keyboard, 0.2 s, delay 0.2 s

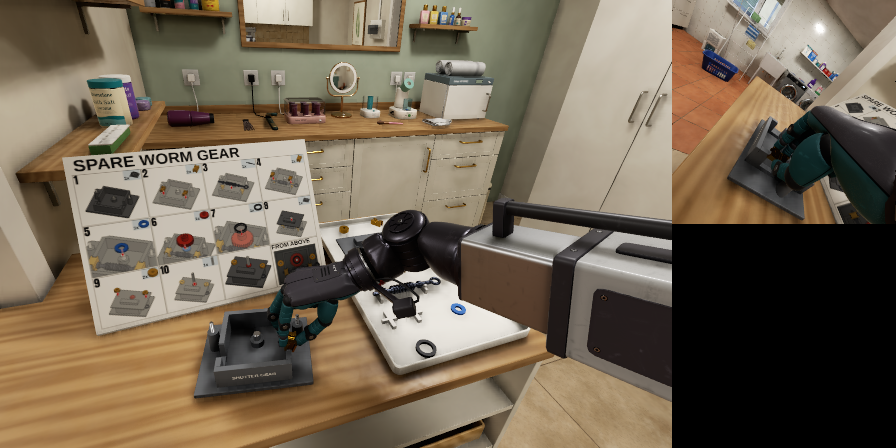R -52 397 350, -33 94 -8, -93 -34 -11, 11, tips 15 34 122, 24 59 122, 6 60 122, -8 29 64, -17 31 57. Base. Camera 1297, 2 50 87, 100 -4 0

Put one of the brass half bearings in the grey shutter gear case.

> a3 s1 e1 l5 x11
